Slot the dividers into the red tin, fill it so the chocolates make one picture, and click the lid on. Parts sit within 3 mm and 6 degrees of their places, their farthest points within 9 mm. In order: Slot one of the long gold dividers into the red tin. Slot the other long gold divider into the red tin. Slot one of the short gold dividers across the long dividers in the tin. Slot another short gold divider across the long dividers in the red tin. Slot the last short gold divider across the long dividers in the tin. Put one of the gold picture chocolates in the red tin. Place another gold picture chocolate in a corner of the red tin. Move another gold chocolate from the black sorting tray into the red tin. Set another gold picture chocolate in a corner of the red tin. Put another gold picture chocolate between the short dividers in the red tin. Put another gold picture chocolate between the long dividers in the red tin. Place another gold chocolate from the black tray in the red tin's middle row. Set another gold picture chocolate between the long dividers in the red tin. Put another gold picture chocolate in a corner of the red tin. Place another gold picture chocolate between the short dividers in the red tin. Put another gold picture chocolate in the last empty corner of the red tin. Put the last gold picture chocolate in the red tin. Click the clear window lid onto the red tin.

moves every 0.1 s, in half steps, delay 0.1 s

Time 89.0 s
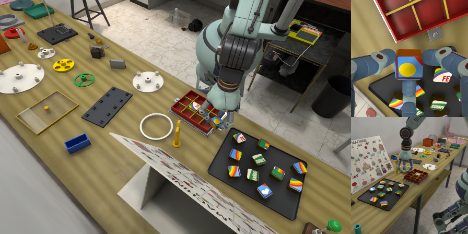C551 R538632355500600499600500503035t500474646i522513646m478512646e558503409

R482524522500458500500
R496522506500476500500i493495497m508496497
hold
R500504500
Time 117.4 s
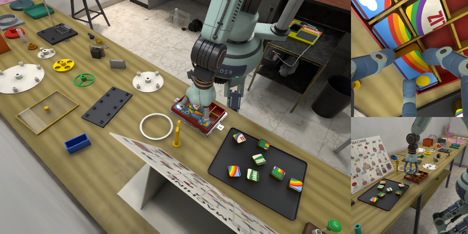C551 R526642367500600500599500485038t500473646i523513646m476514646e550506407

Rm498501500
Ri502501500
Ri502501500m499501500
Rt500499500
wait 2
R500488500
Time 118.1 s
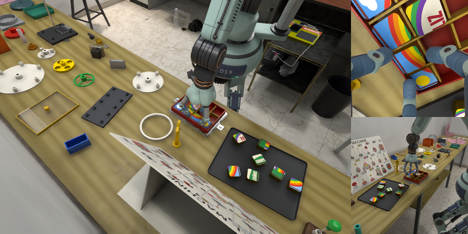C551 R526642367500600500599500485045t500469646i527515646m474515646e550506407

R501476497
R507462483500502500500
R518456464500506500500
R534462437500510500500
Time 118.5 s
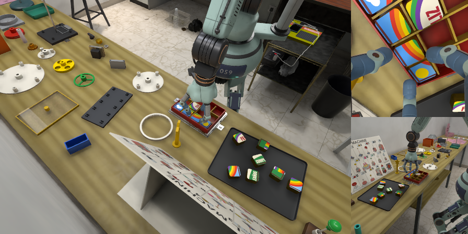C551 R526637365500600499599500485045t500469646i527515646m474515646e552504410

R545474414502514499500
R552486400502514499500
R554494396500514500500
R554500396498516501500
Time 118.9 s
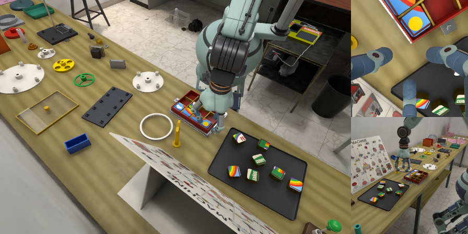C551 R536631348500600501597500476045t500469646i527515646m474515646e557506405

R554504396497516499500
R549510408499516498500
R541516420499516498500
R531524441497514499500
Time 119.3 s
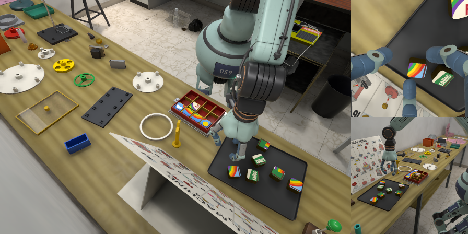C551 R547632326500600501593501464045t500469646i527515646m474515646e561516394

R519532462498514501500
R509528482498510501500
R502520495499506498500
R500512500
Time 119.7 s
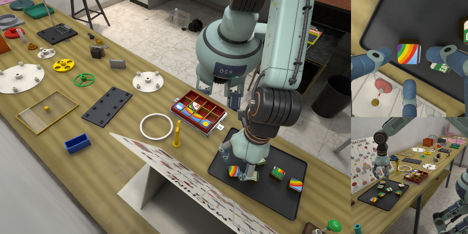C551 R552638317499600500589501455045t500469646i527515646m474515646e562524387

hold
hold
hold
R498504501
R498508501
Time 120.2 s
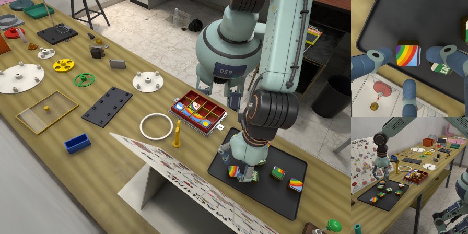C551 R552639317500600500589500454045t500469646i527515646m474515646e562525387

R498516501
R498522501
R500524500
R500524500
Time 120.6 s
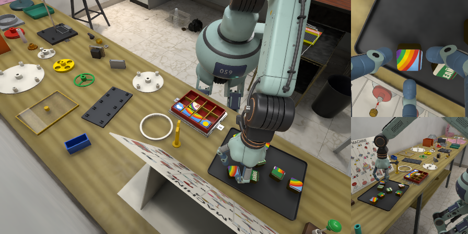C551 R552642317500600500589500454045t500469646i527515646m474515646e562527386

R500518500
R500512500
hold
hold
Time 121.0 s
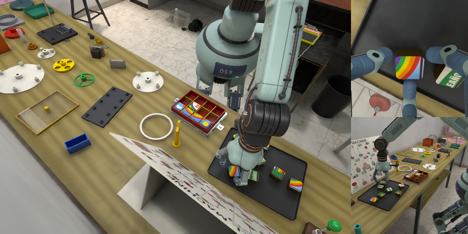C551 R552646317500600500589500454045t500469646i527515646m474515646e562529384

Rt500504500i496498500m503498500
hold
Ri496498500
Rt500504500i496498500m503498500
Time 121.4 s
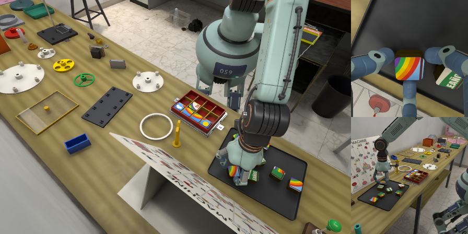C551 R552647317500600500589500454040t500472646i524514646m476514646e562529384

Ri496498500m503498500
Rt500499500i499499500m501500500
Rt500502499i495497498m505497498
Rt500505498i492495496m508495497
Rt500506498
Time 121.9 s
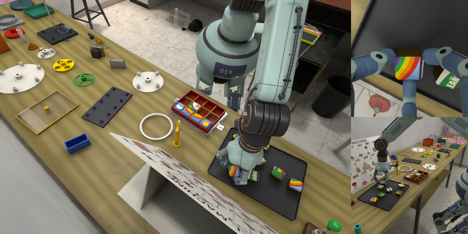C551 R552647317500600500589500454037t500473646i522513647m477513646e562529384

Rt500507498i492496497m508496497
hold
hold
R500488500t500506498
R501474502
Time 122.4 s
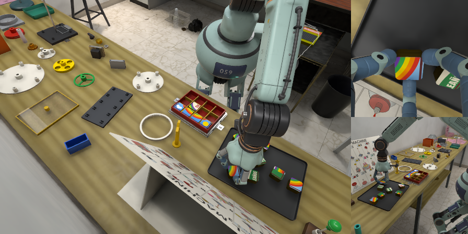C551 R552646317500600500589500454035t500474646i522512646m478513646e562529384

R499454507498502501500
R495442518500506500500
R489444547500516500500
R484456577500526500500
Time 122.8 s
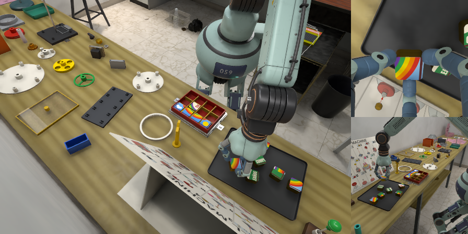C551 R551636320500600500587500451035t500474646i522512646m478513646e562523389

R480470601502532499500
R478484615503536501500
R477496618503536501500
R477502618502536499500
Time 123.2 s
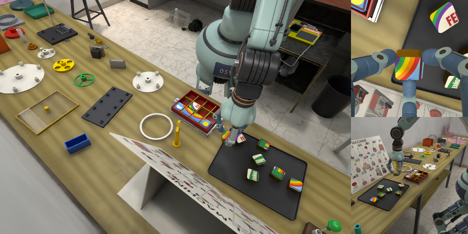C551 R547631342500600499573500431035t500474646i522512646m478513646e561508402

R477506609502536499500
R481510594501536502500
R485520570501536502500
R489526547502532499500
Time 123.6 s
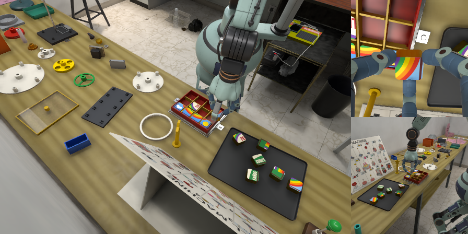C551 R542633364500600499551499414035t500474646i522512646m478513646e560500413

R494526525502526499500
R499520507502516499500
R500512500
R499504498500502500500
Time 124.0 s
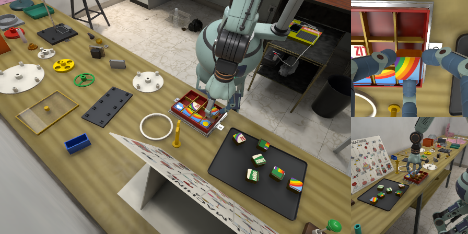C551 R541638369500600500537500407035t500474646i522512646m478513646e558500412

R500500500
hold
hold
R499502498
R501506497
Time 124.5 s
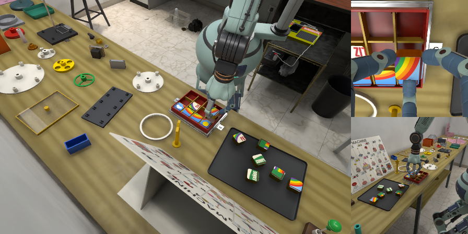C551 R541638369500600500536500407035t500474646i522512646m478513646e558501412

R501510497
R499512498500498500500
R499514498
R500514500
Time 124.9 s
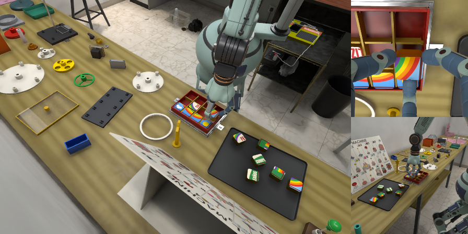C551 R541640369500600500537500407035t500474646i522512646m478513646e558502410

R500512500
R500508500t500504499i495496498m506497498
R500504500t500501499i498499499m502499499
Rt500499500i501501500m499501500
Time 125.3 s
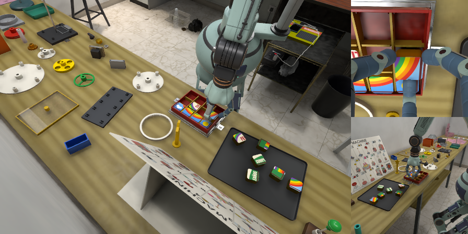C551 R541642368500600500537500407036t500474646i522512646m478513646e557503408

Rt500497500i503502500m497502500
Rt500497500
Rm498501500
Ri502501500
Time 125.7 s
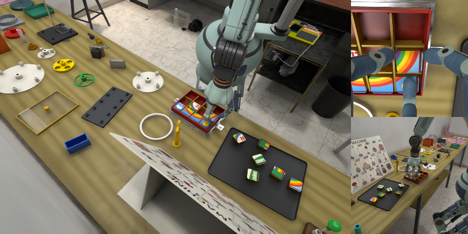C551 R541642368500600500537500407042t500471646i525514646m475515646e557504408

Rt500499500i502501500
Rm499501500
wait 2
R500488500
R502472499500502500500
R513458489500508500500
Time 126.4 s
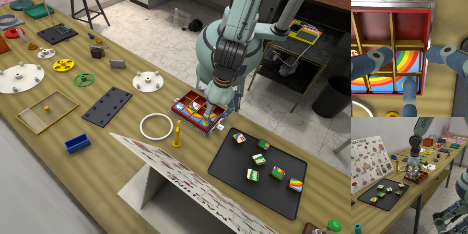C551 R541641368500600500537500407045t500470646i527515646m474516646e557503409

R525452474500516500500
R550460452500522500500
R567476432500528500500
R573496427500530500500
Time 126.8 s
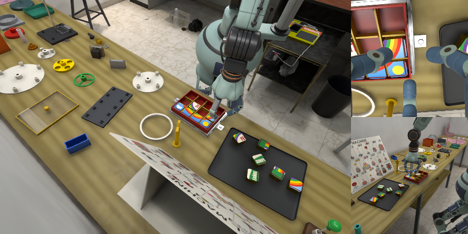C551 R547632363500600500527500404045t500470646i527515646m473516646e562499413

R567510432500530500500
R550524452500530500500
R534536468499530498500
R515534484499524498500
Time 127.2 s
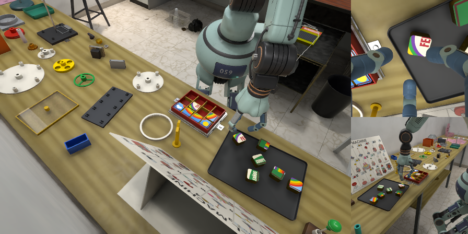C551 R561634349499600500504501400045t500470646i527515646m474516646e567504405

R503524496499516498500
R500512500497510499500
hold
R500500500500500500500
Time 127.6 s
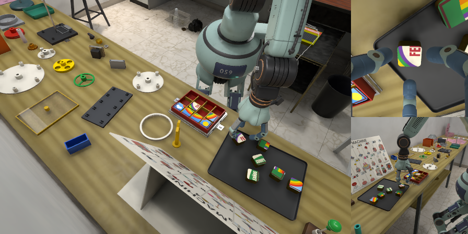C551 R563639347500600500491500400045t500470646i527515646m474516646e567508401

hold
hold
R500504500
R500508500
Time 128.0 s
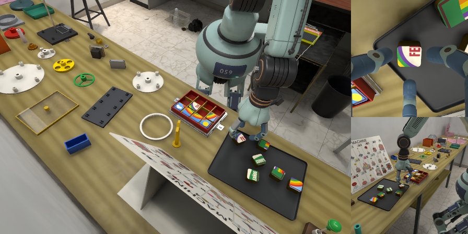C551 R563639347500600500490500400045t500470646i527515646m474516646e567508401

R500516500500498500500
R500522500
R500524500
R500524500
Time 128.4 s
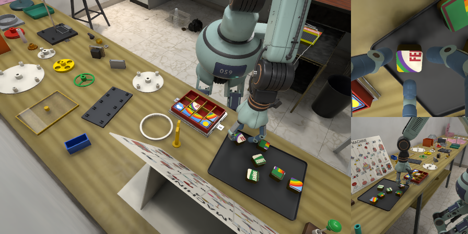C551 R563643347500600500491500400045t500470646i527515646m474516646e567510399

R500518500
R500512500
hold
hold
